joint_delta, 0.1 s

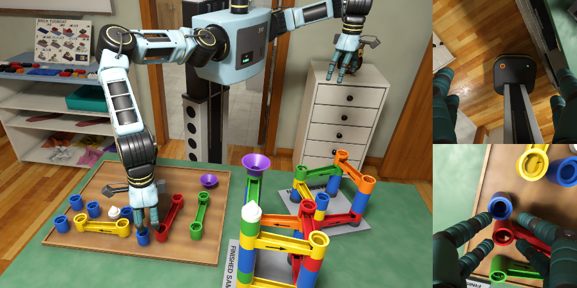R joints 50 110 -82 88 -74 61 14, 254 -643 82, 0 1 -100, -77 64 0, 27, tips 19 -22 131, 19 22 131, -19 21 131, -19 -22 131. L joints 111 36 -91 105 -71 97 -20, 423 101 305, 0 0 -100, 0 -100 0, 112, tips 19 66 131, 19 -66 131, -19 -66 131, -19 66 131. Torso joints 690. Base. Camera 714 -937 661, -53 65 -55, 77 64 1

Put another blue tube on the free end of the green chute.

R498486481455517488461501t500500500i500500500m500500500r500500500 B500500500
